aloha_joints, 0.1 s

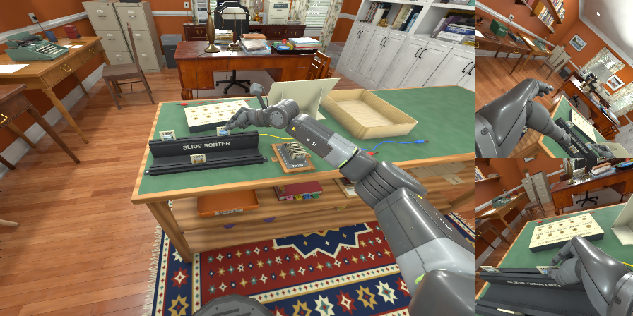R joints 74 35 -59 80 -112 44 -114, 663 -84 110, 10 78 -62, 99 -16 -4, 0, tips 15 39 124, 17 52 125, 6 44 71, -10 40 63, -21 39 57. L joints 9 50 68 143 81 -86 97, 325 370 336, 71 -67 -20, -69 -73 0, 96, tips 15 12 123, 21 -106 124, 4 -106 125, -13 -107 122, -28 -104 102. Torso joints 192. Base. Head -10 37. Camera 128 -14 482, 69 -14 -71, -18 -98 2
[0.156, 0.877, 1.189, 2.499, 1.409, -1.503, 1.689, 1.00, 0.015, 0.012, 0.123, 0.021, -0.106, 0.124, 0.004, -0.106, 0.125, -0.013, -0.107, 0.122, -0.028, -0.104, 0.102, 1.289, 0.609, -1.028, 1.403, -1.949, 0.766, -1.990, 0.00, 0.015, 0.039, 0.124, 0.017, 0.052, 0.125, 0.006, 0.044, 0.071, -0.010, 0.040, 0.063, -0.021, 0.039, 0.057, 0.192, 0.000, 0.000, 0.000, -0.180, 0.654]

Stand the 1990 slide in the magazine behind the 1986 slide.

[0.156, 0.877, 1.189, 2.499, 1.409, -1.503, 1.689, 1.00, 0.015, 0.012, 0.123, 0.021, -0.106, 0.124, 0.004, -0.106, 0.125, -0.013, -0.107, 0.122, -0.028, -0.104, 0.102, 1.307, 0.608, -1.024, 1.407, -1.944, 0.785, -1.983, 0.00, 0.016, 0.047, 0.121, 0.018, 0.043, 0.122, 0.006, 0.044, 0.069, -0.010, 0.040, 0.061, -0.021, 0.039, 0.056, 0.192, 0.000, 0.000, 0.000, -0.179, 0.654]
